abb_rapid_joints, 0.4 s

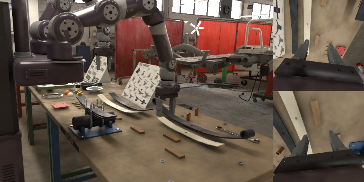R joints 4 67 -6 97 1 22 -94, 497 -214 109, 0 0 -100, -100 0 0, 64. L joints 17 33 2 115 0 31 72, 417 298 265, -1 0 -100, -100 1 1, 58. Torso joints 858. Base. Camera -170 -1038 425, 51 83 -20, 85 -52 2
T_ROB_R: MoveAbsJ [3.6,66.8,-6.3,97.4,0.8,21.7,-94.2], vmax, fine, tool0;
T_ROB_R: g_MoveTo 63.9;
T_ROB_L: MoveAbsJ [17.1,32.8,1.9,114.8,0.3,30.7,72.3], vmax, fine, tool0;
T_ROB_L: g_MoveTo 57.9;
Set_torso [857.8];
Set_base [0.0,0.0,0.0];

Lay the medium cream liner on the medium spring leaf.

T_ROB_R: MoveAbsJ [8.0,83.4,-11.4,69.8,0.1,37.3,-98.0], vmax, fine, tool0;
Set_base [0.2,-0.1,0.0];
